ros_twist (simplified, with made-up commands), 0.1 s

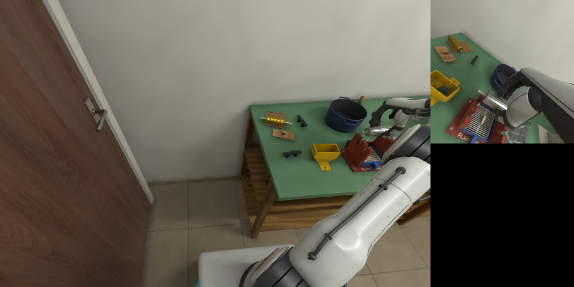R 569 -598 171, 1 -1 -100, 100 -1 1, 32, tips 22 40 176, 34 94 178, 9 94 177, -14 61 80, -31 59 72. Base. Head -5 48. Camera 20 146 767, 67 -6 -74, -9 -100 0

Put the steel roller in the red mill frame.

twist: {linear: {x: -0.005, y: -0.006, z: -0.028}, angular: {x: 0.00, y: 0.00, z: 0.00}}
gripper: {position: 0.018}
thumb: {thumb_x: 0.000, thumb_y: 0.000, thumb_z: 0.000}
index: {index_x: 0.000, index_y: 0.000, index_z: 0.000}
middle: {middle_x: 0.000, middle_y: 0.000, middle_z: 0.000}
ring: {ring_x: 0.000, ring_y: 0.000, ring_z: 0.000}
little: {little_x: 0.000, little_y: 0.000, little_z: 0.000}
cmd_vel: {linear: {x: 0.000, y: 0.000}, angular: {z: 0.00}}
head: {pan: 0.00, tilt: 0.00}
